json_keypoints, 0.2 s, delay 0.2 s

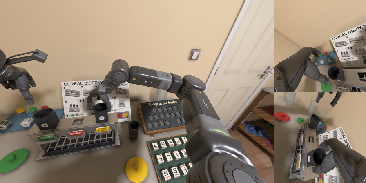R 491 -194 236, -1 0 -100, 84 54 -1, 77, tips 15 1 125, 24 92 126, 6 94 126, -10 42 58, -22 41 52. L 612 15 341, 17 -2 -99, -98 8 -17, 90, tips 15 6 125, 24 -99 125, 6 -99 126, -10 -40 66, -22 -39 59. Base. Head -42 29. Camera 104 -63 575, 61 -59 -53, -67 -74 6
{"right": {"points": [492.1, -194.4, 355.7, 450.0, -220.1, 236.1, 531.5, -168.1, 235.4], "thumb": [15.2, 1.4, 124.8], "index": [23.9, 92.3, 125.9], "middle": [5.8, 94.0, 125.6], "ring": [-10.3, 41.9, 57.8], "little": [-21.6, 40.7, 52.3]}, "left": {"points": [591.4, 17.6, 459.3, 557.6, 19.5, 331.7, 665.5, 10.7, 350.4], "thumb": [15.1, 5.9, 124.7], "index": [23.9, -98.7, 125.3], "middle": [5.9, -99.1, 125.5], "ring": [-9.8, -40.0, 65.8], "little": [-21.7, -39.1, 59.5]}, "base": [0.0, 0.0, 0.000], "head": [-0.734, 0.498]}

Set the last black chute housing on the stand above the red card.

{"right": {"points": [485.6, -196.3, 413.0, 443.3, -220.5, 290.5, 538.8, -167.8, 295.8], "thumb": [15.2, -5.6, 124.6], "index": [23.9, 99.1, 125.9], "middle": [5.8, 99.6, 125.6], "ring": [-10.2, 40.6, 64.0], "little": [-21.7, 39.9, 57.2]}, "left": {"points": [591.3, 17.4, 459.4, 557.4, 19.3, 331.8, 665.6, 10.5, 350.5], "thumb": [15.3, 6.2, 124.7], "middle": [5.9, -99.3, 125.5], "ring": [-9.8, -39.9, 65.9], "little": [-21.5, -39.1, 59.6]}, "base": [-0.1, 0.0, 0.000], "head": [-0.733, 0.499]}
